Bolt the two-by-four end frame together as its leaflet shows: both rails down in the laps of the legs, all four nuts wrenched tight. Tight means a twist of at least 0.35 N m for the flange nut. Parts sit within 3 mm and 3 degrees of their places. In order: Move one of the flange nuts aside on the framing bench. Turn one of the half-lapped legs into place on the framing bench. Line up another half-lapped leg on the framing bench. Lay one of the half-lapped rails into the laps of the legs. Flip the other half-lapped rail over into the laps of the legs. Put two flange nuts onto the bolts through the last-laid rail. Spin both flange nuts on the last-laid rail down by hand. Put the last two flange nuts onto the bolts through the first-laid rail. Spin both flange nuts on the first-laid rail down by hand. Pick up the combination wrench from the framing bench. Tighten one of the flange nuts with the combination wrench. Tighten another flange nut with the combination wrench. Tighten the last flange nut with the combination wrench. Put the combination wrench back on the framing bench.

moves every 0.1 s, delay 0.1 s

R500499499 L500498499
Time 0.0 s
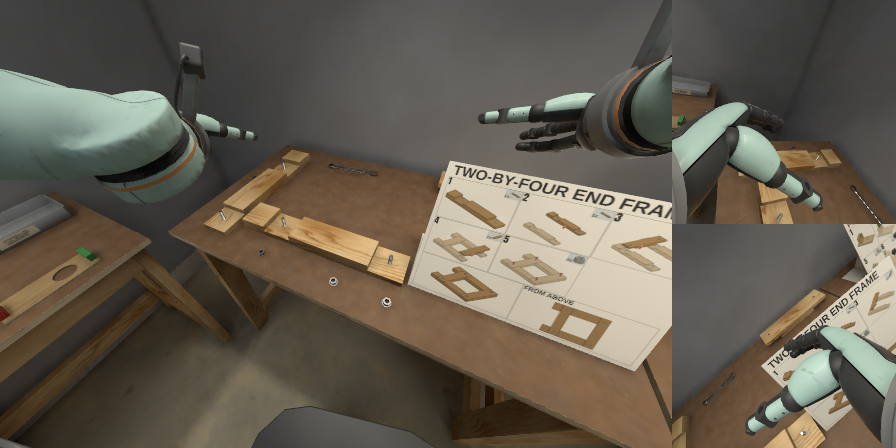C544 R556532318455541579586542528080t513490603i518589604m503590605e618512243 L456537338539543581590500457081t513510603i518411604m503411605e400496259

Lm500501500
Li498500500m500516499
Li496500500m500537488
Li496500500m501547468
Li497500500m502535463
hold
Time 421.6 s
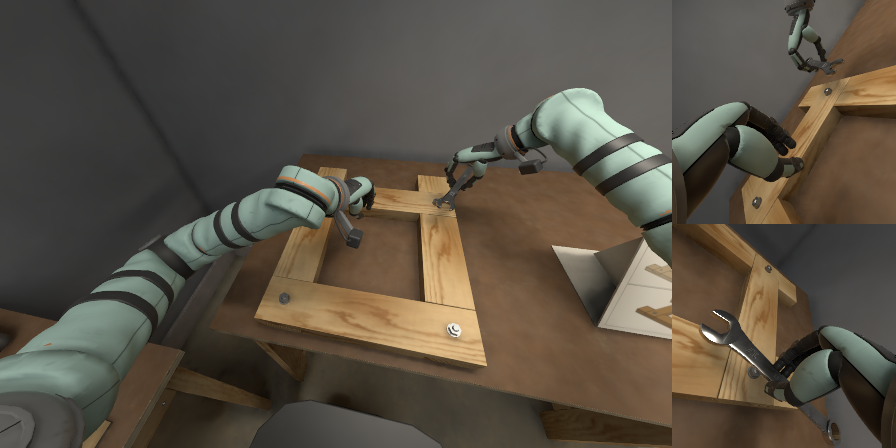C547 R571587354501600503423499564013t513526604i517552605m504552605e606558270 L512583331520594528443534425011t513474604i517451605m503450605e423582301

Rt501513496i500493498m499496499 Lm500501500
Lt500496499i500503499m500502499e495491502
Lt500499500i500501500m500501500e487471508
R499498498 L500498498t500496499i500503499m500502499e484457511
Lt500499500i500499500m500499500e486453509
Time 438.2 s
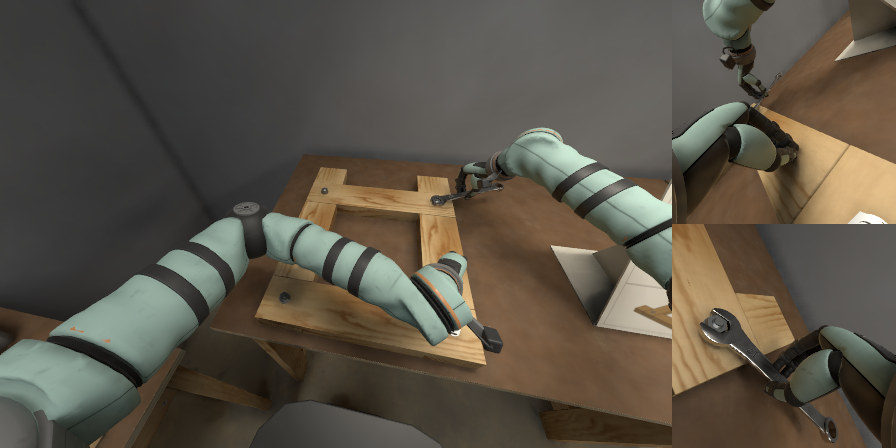C547 R585602364507600503480499598013t513526604i518552605m503552605e607562270 L553603300527595517452528417000t513461603i518456606m503457603e463570307

R502499490499514501500
R501499489500515501500i499491497m500493497
R501499488500515500500
R500499487499515500500
R499499488499515501500
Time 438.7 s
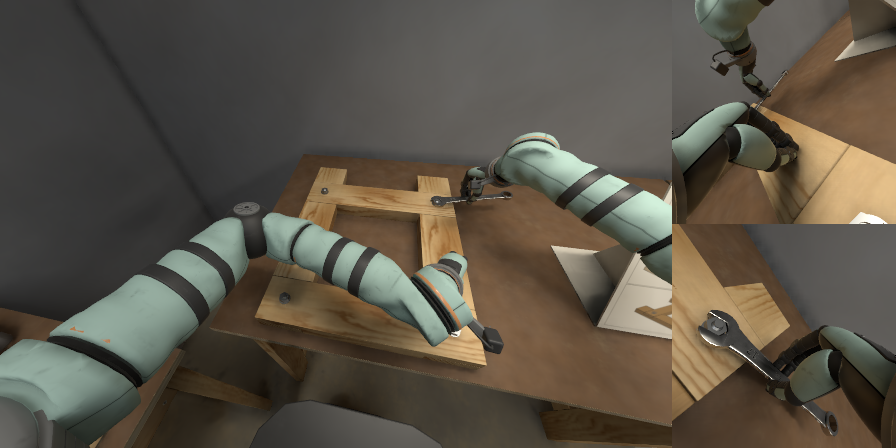C547 R586602359506600501505499600013t512528604i518553605m503554606e610561267 L553603300527595516452528417000t513461603i518456606m503457603e463570306

R499499489500513501500
R499499491500509500500
R499500493499506500500t502508498m500490496
hold
R499499497499501500500
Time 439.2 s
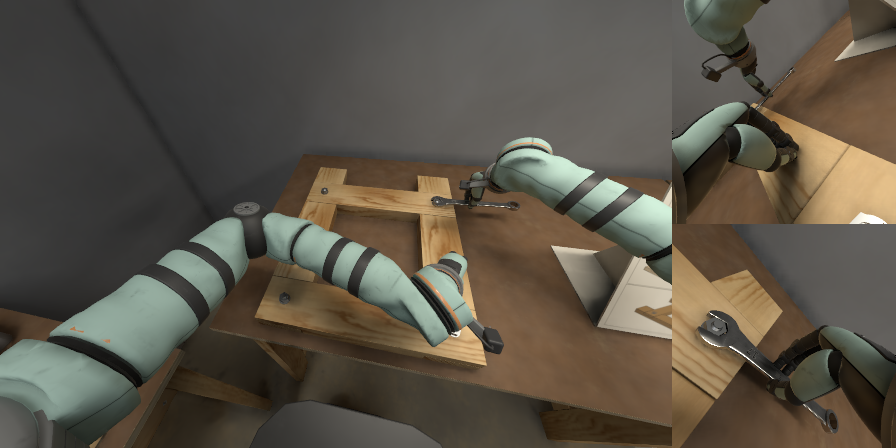C547 R585602355505600500526499597013t512528604i518554605m503555606e611560265 L553603300527595516452528417000t513461603i518456606m503457603e463570306

hold
hold
R500499501499495500500
R501499504499490499500
R501499504500492499500
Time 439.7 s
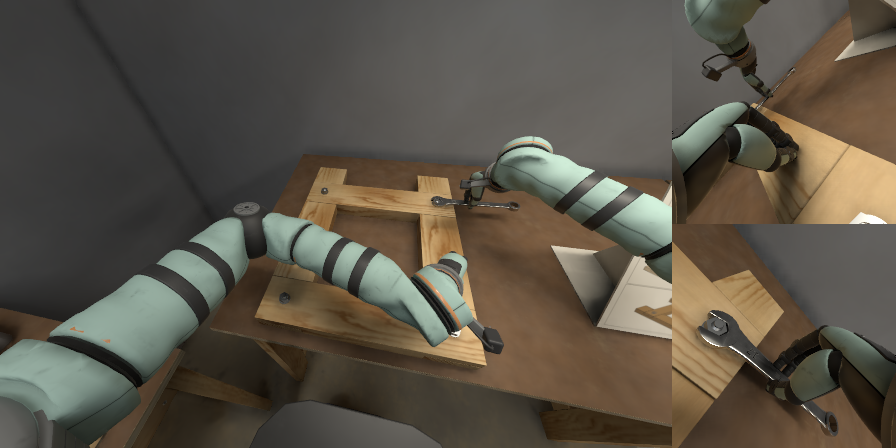C547 R585602356505600499521500598013t513527604i518553605m503553606e611560266 L553603300527595516452528417000t513461603i518456606m503457603e463570306

R501499502500496500500t502511496m501494497
R502499501
R504499501
R508498501
R511498501
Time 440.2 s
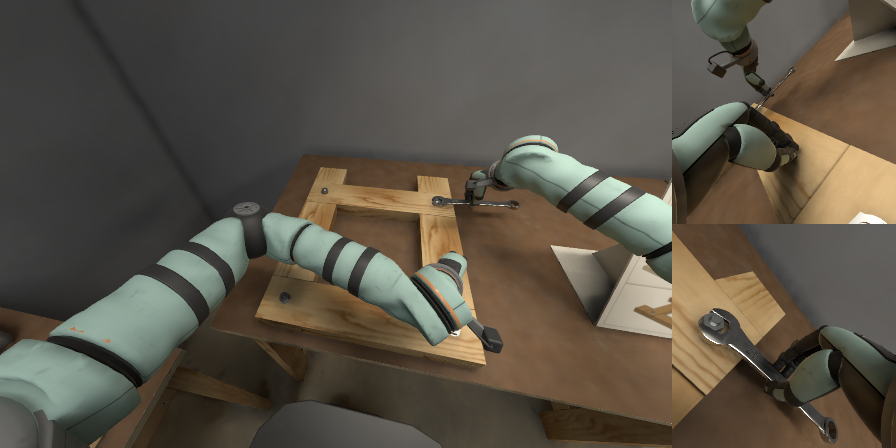C547 R587603357505600499515500599013t514526604i518551605m504552605e611561266 L553603300527595517452528417000t513461603i518456606m503457603e463570307

R512498501
R512497501
R508493501
R505489500
R502491500t500512496i500493498m500496499
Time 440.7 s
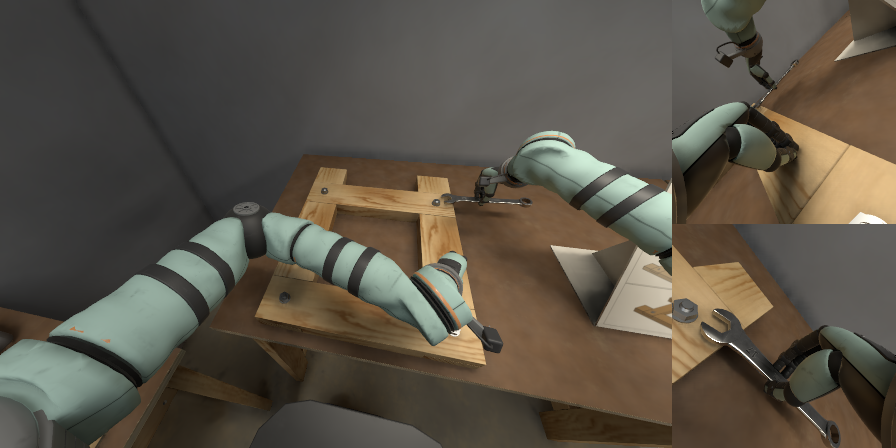C547 R593601358505600499516500599013t514526604i518551605m504551604e612560265 L553603300527595517452528417000t513461603i518456606m503457603e462570307

hold
hold
hold
R499496499 L499505500t501495498i499508497m500503500
R497493498500498500500 L498501500t501500500i499503498m500500501
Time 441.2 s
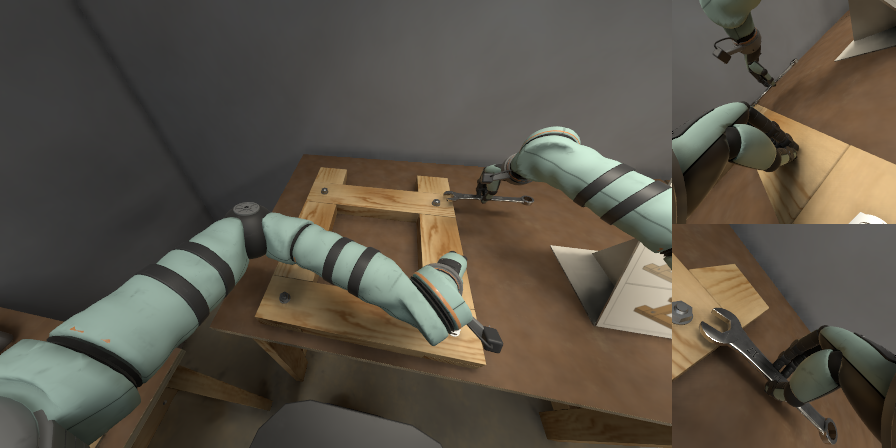C547 R593599358505600499516500599013t513526604i518552605m503552605e612559265 L553603300527595516452528417000t513461603i518456606m503457603e463570307

R494489495500494500500 L497492501t500505501i500499499m500497502
R489486490500489500500 L494483502t500506502i500497500m500495502
R485484485500485500500 L489476506501500500500t500505501
R481485481500481500500 L483474512
R480486480500479500500 L475477519502500501500e472483508
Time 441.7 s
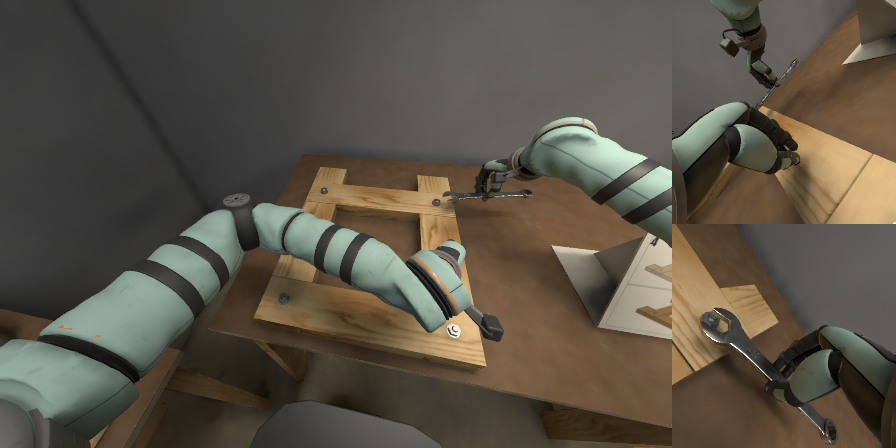C547 R588593352505600501496499600013t513526604i518552605m503552605e615557261 L549596302526595516451528417002t512467605i518453606m503453605e460566307

R479488480500478500500 L469482524503500501500e465484508
R478489480500477500500 L465485528503500501500
R479491480499477500500 L462487529503499502500
R479491480499477500500 L460487528503499502500
R479492479500477500500 L460489527504499502500
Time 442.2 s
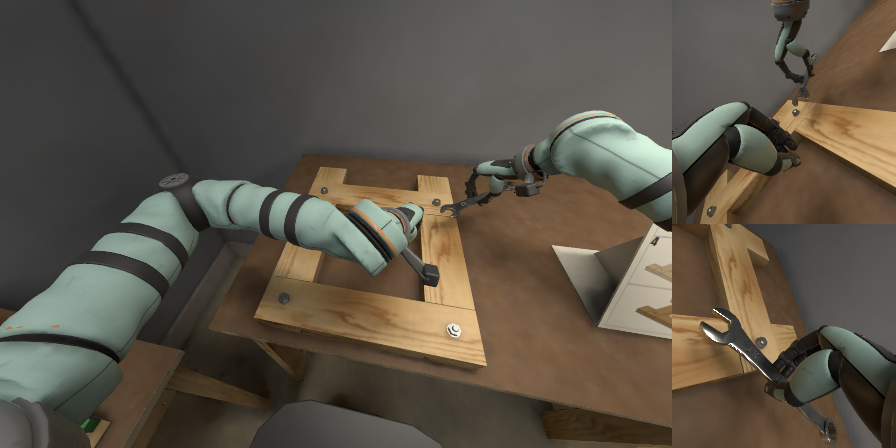C547 R577587342505600503455499589013t513526604i518552605m503552605e619556256 L531587317524595521451531418003t512469605i518453606m503453606e440558311

R479493479500477500500 L459491526504499503500
R479494479499477500500 L458493525503499503500
R479495479499478501500 L457496523502499503500e458490487
R479496479499477501500 L456498521502499504500
R479497480500477500500 L456502516502499504500
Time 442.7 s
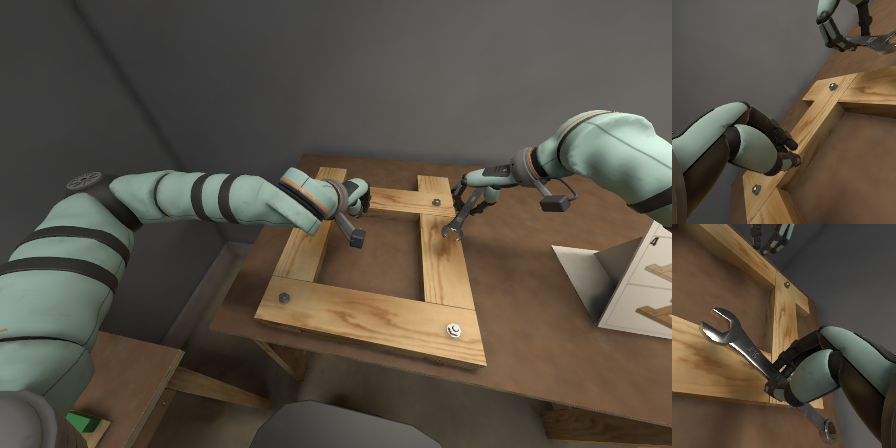C547 R567585332504600506424499566013t513526604i518552605m503552605e621556254 L511583331520594527451533420003t512469605i518453606m503453606e416553306

R479498480500477500500 L456506511501499503500
R479499479499477500500 L458512505500499503500
R479499479499477500500 L462518499500499503500
R479500480500477500500 L470522495500499503500
R480501480500478501500 L478524493499499502500
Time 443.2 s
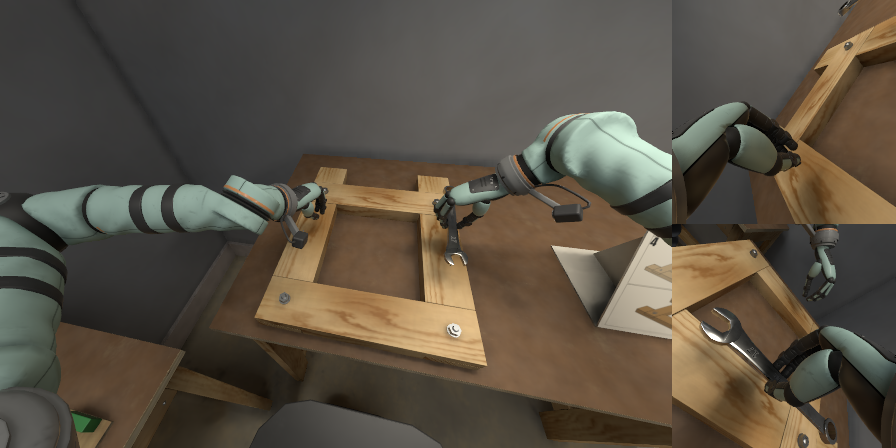C547 R555585320501600507403500523013t513526604i518552605m503552605e619559257 L486591336513595529450531419003t512469605i518453606m503453606e395552295

R480502480499478501500 L486522493
R480503480499477500500 L492517495500500501500
R480504480500477500500t499511497m500495498 L497511497500500501500e501503500
R480505479500478500500 L499507498
R481506479500478500500 L500502499
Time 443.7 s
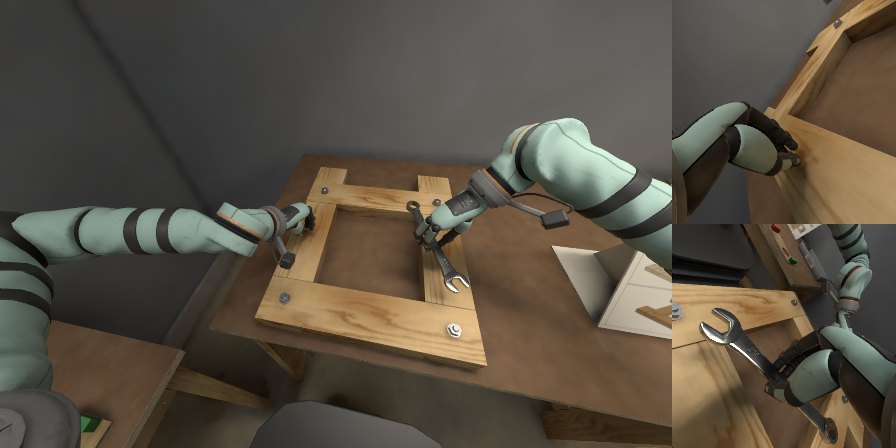C547 R543587309498600507402499480013t513526604i518552605m503552605e614562262 L480601334511595528450530419003t512469605i518453606m503453606e390555290

R480507480500478500500
R480507480500477500500
R480508480500478500500
R481510480500479500500
R482510481500480501500t502512497
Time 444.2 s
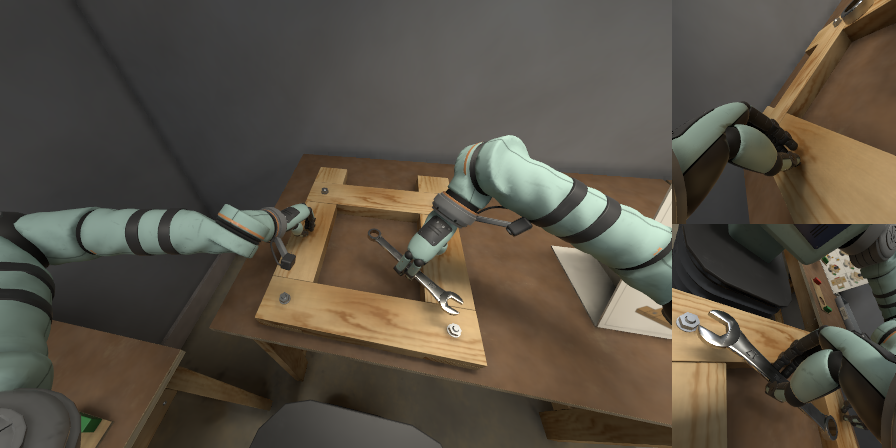C547 R532592299495600506420500441013t512526604i518551605m503552605e607565268 L480601334511595528450529419003t512469605i518453606m503453606e390556290

R485509484500483501500
R489508488500487500500
R494506493500492500500
R497503496500496500500
R499501497
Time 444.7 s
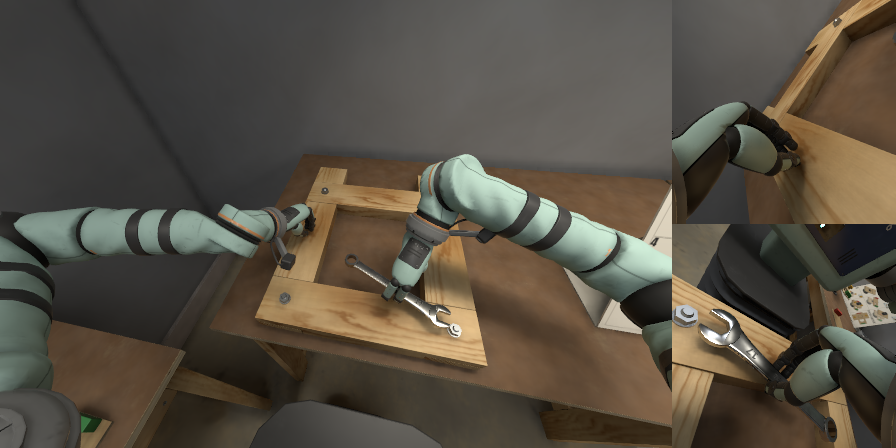C547 R526597293494600504437499422013t513526604i518551605m503552605e600569272 L480601334511595528450529419003t512469605i518453606m503453606e390556290

hold
hold
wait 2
L501499499
R501498498 L502499499
hold
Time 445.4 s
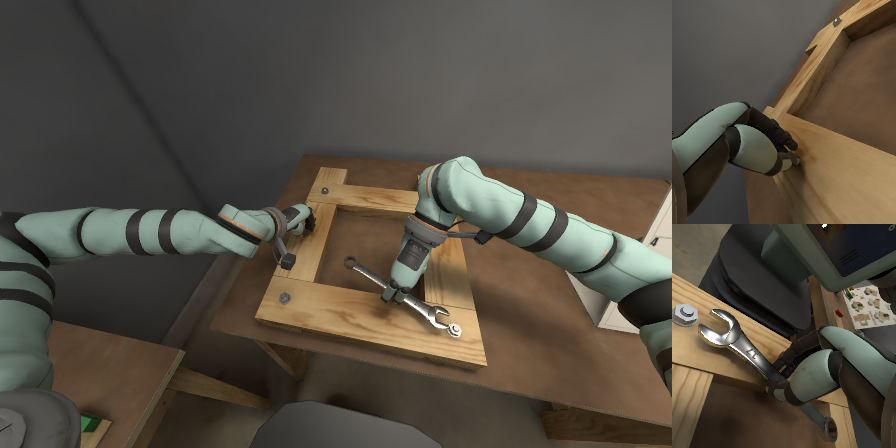C547 R526598292494600504438499422013t513526604i518551605m503552605e600569273 L480601334511595528450529419003t512469605i518453606m503453606e390556290

hold
hold
L501500498t500494500i500505500m500506500
L501502498501500500500t501495499i500504499m500502499
L501504498t501491497i499508497m500504498
L500505498t502488496i499510496m501505498
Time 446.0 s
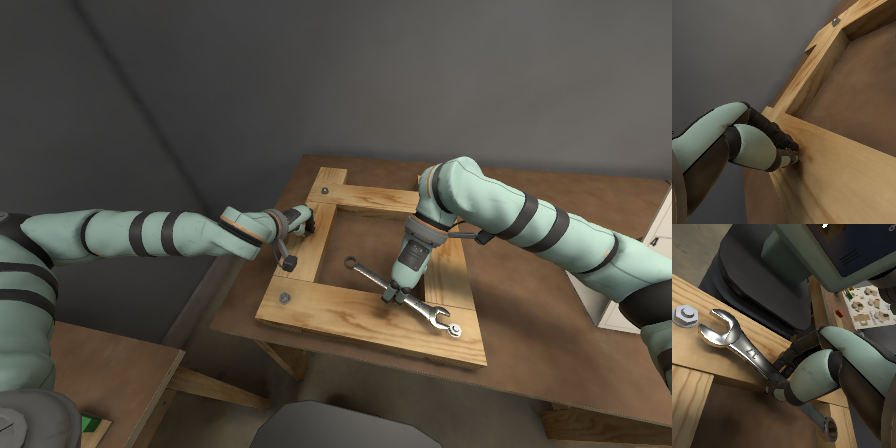C547 R526598292494600504438499422013t513526604i518551605m503552605e600569272 L481602334511595528450530419000t512465605i518455606m503456606e391557290

L500506499t502489496
L500508500
L500509501t502492497
L500509502i500505498m500503498
L500509502
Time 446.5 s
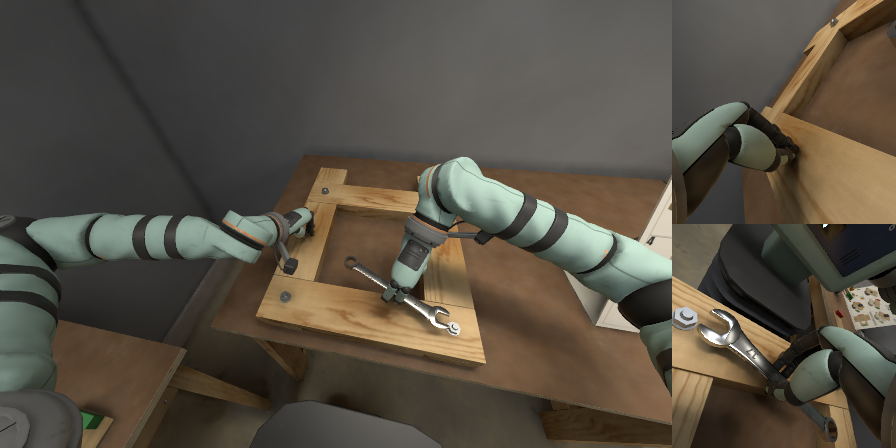C547 R526598293494600504437499422013t513526604i518551605m503552605e600569274 L481604334511595529450531419000t511461603i518459605m504457606e391558291

L500510502
Li499505498
Lt503494498m500505498
L500510503
Lt503493498i498505498
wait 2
R500501500
R500503499501499501500
R499504498502499501500
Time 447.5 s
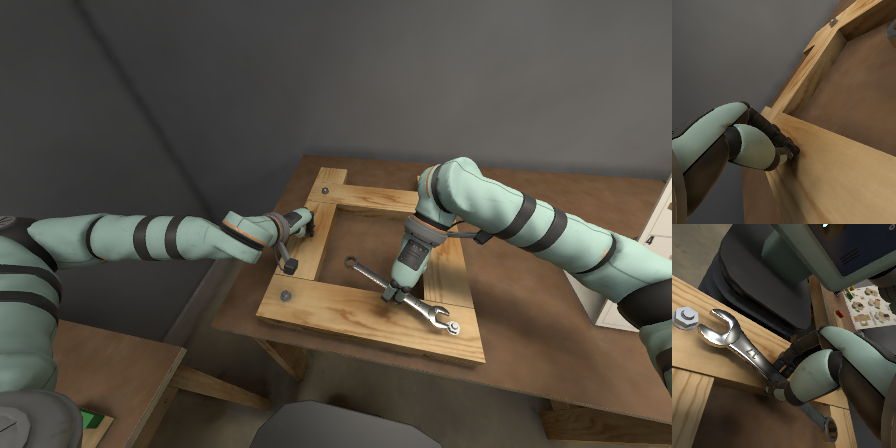C547 R526598293494600504437499422013t513526604i518551605m503552605e600570274 L481604334511595529450531419000t510459602i517460605m503456605e391559292

R500504498502499501500
R502503498
R504503499
R506501499
R507500498
